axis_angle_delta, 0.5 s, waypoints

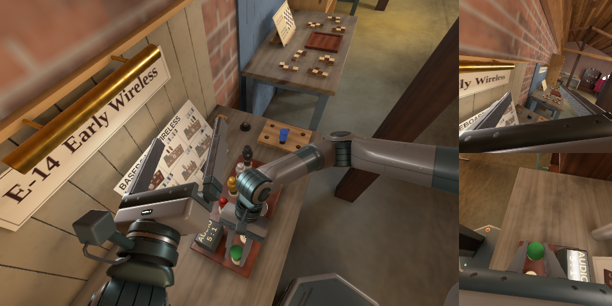R 508 91 102, -11 50 -86, 98 21 0, 36. L 632 37 517, 54 -84 -7, -76 -51 40, 128. Base. Camera 405 170 800, 41 -43 -81, -78 -62 -7

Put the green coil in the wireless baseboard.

right position: 0.0 0.0 -0.7; gripper: 2.6
left position: 0.0 0.0 0.0; rotation: 0.63 -0.78 -0.02 0.1
